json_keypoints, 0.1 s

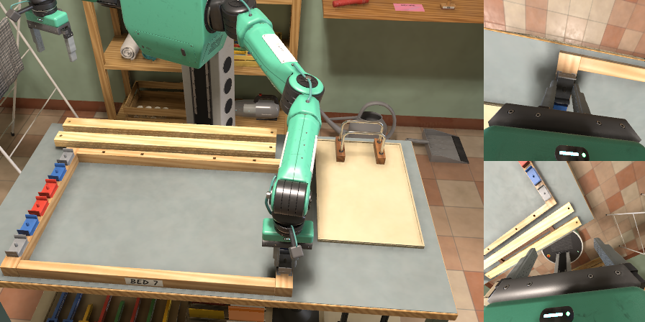R 486 -120 322, 0 0 -100, 0 -100 0, 110. L 672 680 61, 0 0 -100, 39 -92 0, 29. Base. Camera 1377 935 1012, -67 -35 -65, -46 89 0
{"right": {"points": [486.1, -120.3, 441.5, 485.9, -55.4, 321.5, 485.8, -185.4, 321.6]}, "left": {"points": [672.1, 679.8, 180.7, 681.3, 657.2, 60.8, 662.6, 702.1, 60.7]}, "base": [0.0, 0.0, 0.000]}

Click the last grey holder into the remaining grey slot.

{"right": {"points": [486.4, -120.7, 441.3, 486.1, -55.8, 321.2, 485.9, -185.8, 321.3]}, "left": {"points": [671.4, 679.4, 158.9, 675.0, 669.7, 39.0, 667.0, 688.5, 38.9]}}
